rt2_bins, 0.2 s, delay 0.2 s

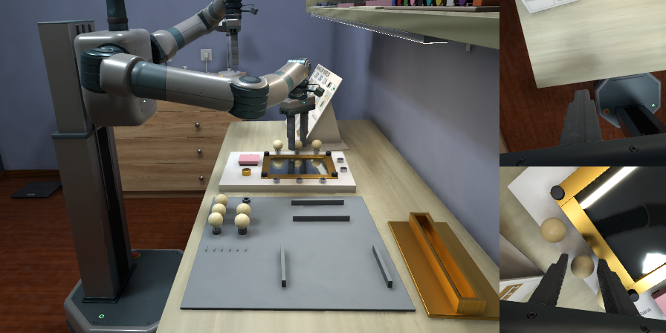R 638 -15 56, 0 0 -100, -72 -69 0, 47. L 402 340 301, 0 0 -100, 0 -100 0, 0. Base. Camera 557 -1406 512, -6 93 -36, 100 5 -3

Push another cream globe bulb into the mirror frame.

0 124 120 150 128 128 125 162 128 128 128 128 128 128 255 128 128 128
